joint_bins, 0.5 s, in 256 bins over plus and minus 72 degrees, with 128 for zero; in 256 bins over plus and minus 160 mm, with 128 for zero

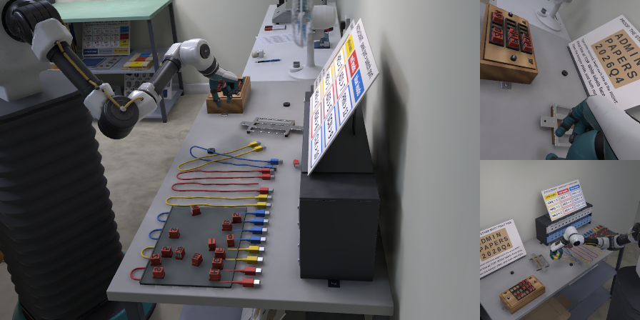R joints 6 43 112 35 -76 17, 470 -397 963, 0 0 -100, 100 -4 0, 14, tips 15 27 124, 15 67 125, 7 44 75, -10 40 66, -22 39 60. Torso joints 403. Base. Camera -560 -1515 1570, 61 63 -48, 69 -72 -7

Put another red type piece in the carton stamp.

128 127 128 128 127 128 36 128 128 128 128 128 128 128 128 128 128 128 128 128 128 128 128 84 79 107
